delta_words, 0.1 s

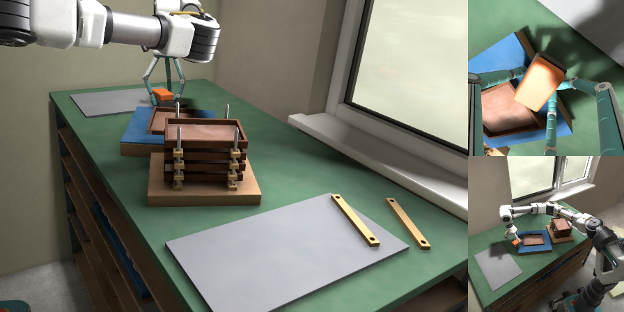R -186 432 1241, 4 98 -17, 81 7 59, 36, tips 0 -41 199, 5 16 194, -4 16 194. Base. Camera 1290, 4 44 90, 100 -8 0

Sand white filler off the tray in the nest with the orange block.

R right 26 down 2 near 6 tipaway 0 close 15t500537490i491476492m508478493 B500500500
